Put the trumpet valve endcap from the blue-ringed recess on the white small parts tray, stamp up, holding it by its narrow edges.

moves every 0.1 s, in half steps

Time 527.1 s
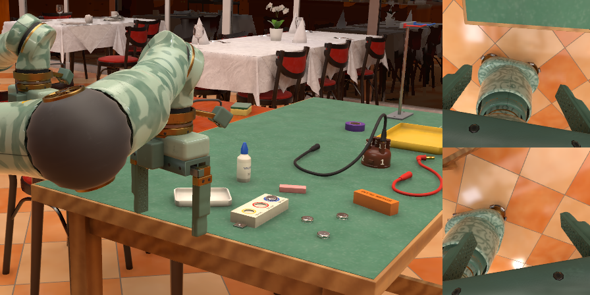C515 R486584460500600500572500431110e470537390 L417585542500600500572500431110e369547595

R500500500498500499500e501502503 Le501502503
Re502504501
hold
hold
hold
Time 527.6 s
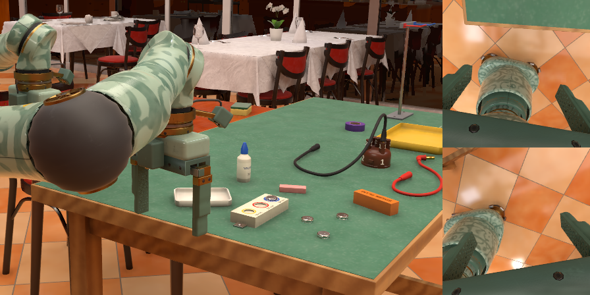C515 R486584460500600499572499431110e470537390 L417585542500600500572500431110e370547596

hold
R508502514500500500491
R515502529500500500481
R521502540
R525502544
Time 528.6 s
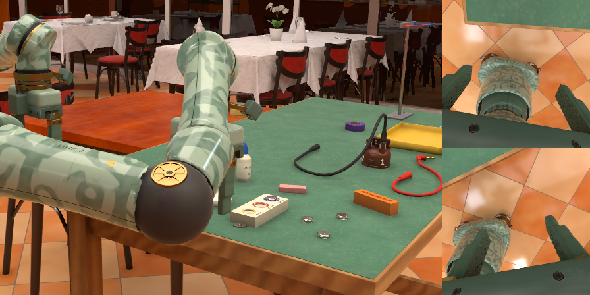C515 R499586484499600499572500431073e490561419 L417585543500600500572500431110e370547596

R550504590e525492585
R548506589502500497490e519488584
R550508590e515488587
R552508591501500498491e510486588
R552510591e503484592
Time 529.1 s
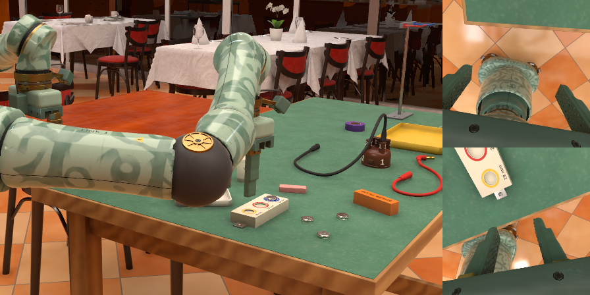C515 R513588508498600499572500431045e495558444 L417585542500600500572500431110e370547596

R553508590502500497491e495490594
R551510589
R548514585
R543516575
R535514559
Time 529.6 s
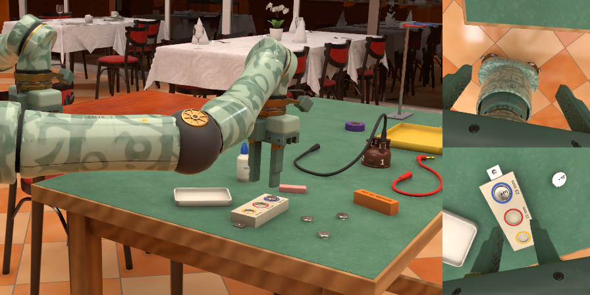C515 R525593531498600499572500431036e491557472 L417585543500600500572500431110e370547596

R525510542505500496500
R516506528
R513502514502500497500
hold
hold
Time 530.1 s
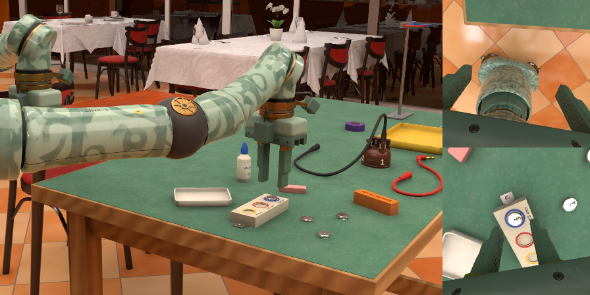C515 R529595538499600500572501431036e486555482 L417585543500600500572500431110e370547596

hold
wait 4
R498498499
hold
hold
R498506499
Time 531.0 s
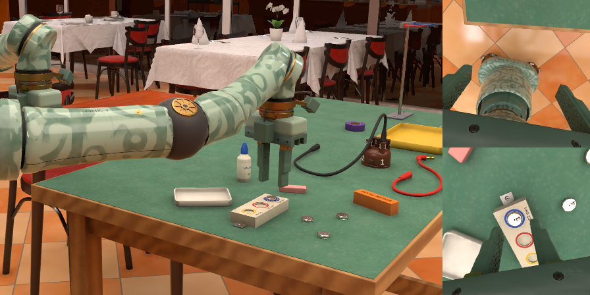C515 R529595538500600500572500431036e487555481 L417585542500600500572500431110e370547596

R497516501
R497524501
R497526501
R499522502
R499516502
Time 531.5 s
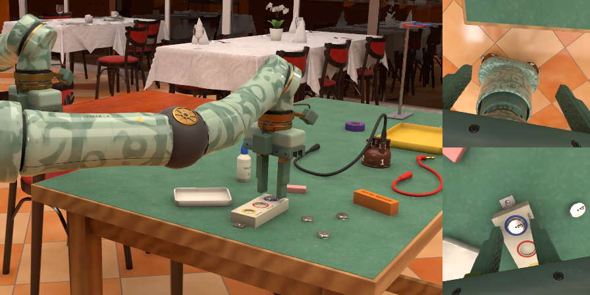C515 R529601538500600500572500431036e487558481 L417585542500600500572500431110e370547596

R497512501
R498506499
R499502497
hold
R500500500
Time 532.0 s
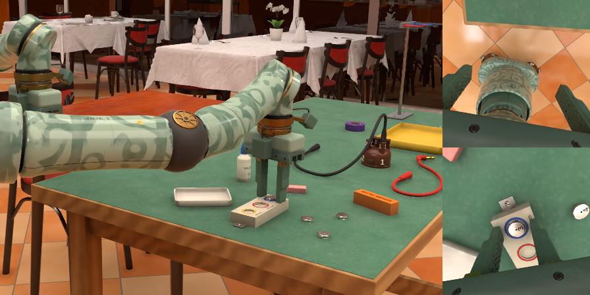C515 R529603538500600500572500431036e487560481 L417585542500600500572500431110e370547596

R500500500500500500478
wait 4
R498500499500500500490
hold
hold
R498490499
R496478500
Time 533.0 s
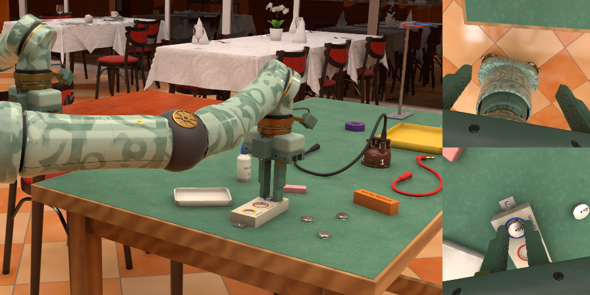C515 R529602538500600500572500431021e486559481 L417585542500600500572500431110e370547596

R482464504
R463458509498500499500
R437466517
R414480522
R401496524
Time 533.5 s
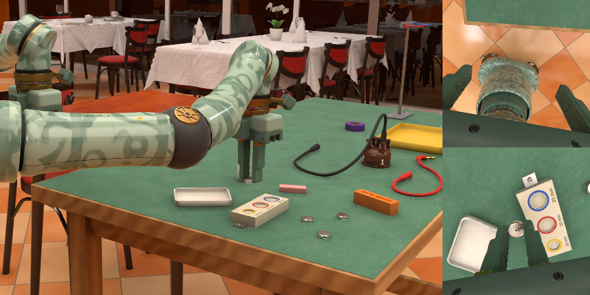C515 R516594542501600500572499431021e488558478 L417585542500600500572500431110e370547596

R398510525
R411522523
R433530517
R457530510
R479526504
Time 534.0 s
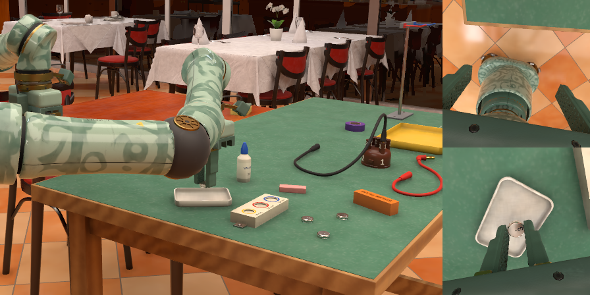C515 R496600547500600499572499431021e488562478 L417585542500600500572500431110e370547596

R493514501
hold
hold
R498506499
R500514500503500499500
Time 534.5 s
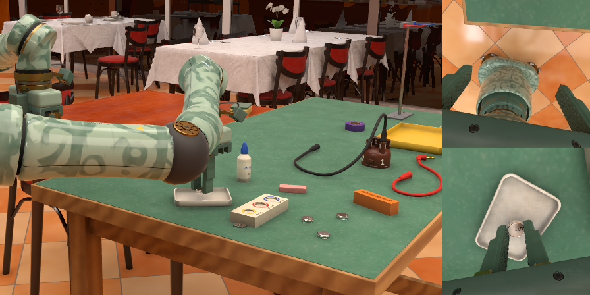C515 R495603548500600500572500431021e487563478 L417585542500600500572500431110e370547596

R500518500
R498516499
R498512499
R500508500
hold
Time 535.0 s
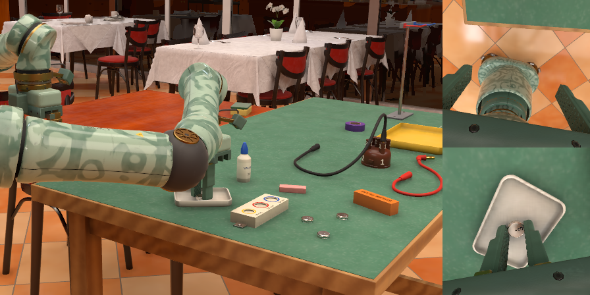C515 R495606548500600501572500431021e487566477 L417585542500600500572500431110e370547596

hold
hold
R501506498497500501515
hold
R498492499
R498478499
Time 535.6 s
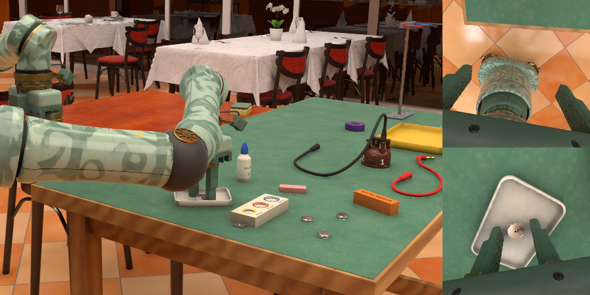C515 R496606548500600499572500431036e487566478 L417585543500600500572500431110e370547596

R498456499e502480504
R500438500
R498434499
R499440497
R499456497
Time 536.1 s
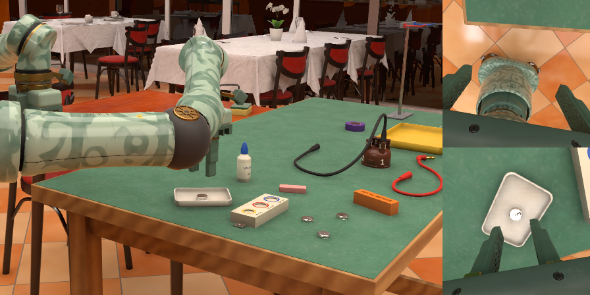C515 R496592548500600500572500431036e488557479 L417585542500600500572500431110e370547596

R500470500
hold
hold
R498498499
hold
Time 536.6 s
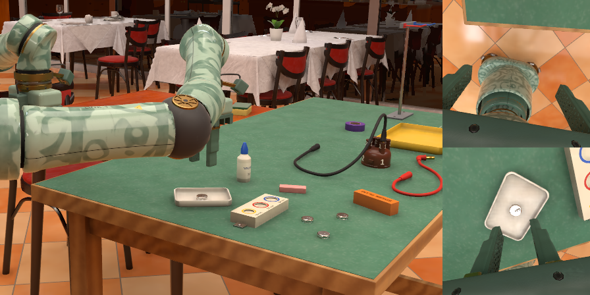C515 R496588548500600499572500431036e488554479 L417585542500600500572500431110e370547596

hold
hold
hold
hold
hold
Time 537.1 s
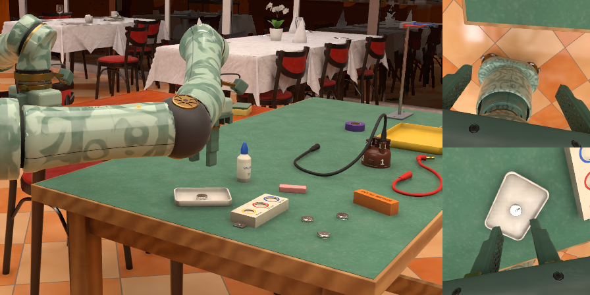C515 R496588548500600500572500431036e488554479 L417585542500600500572500431110e370547596

done
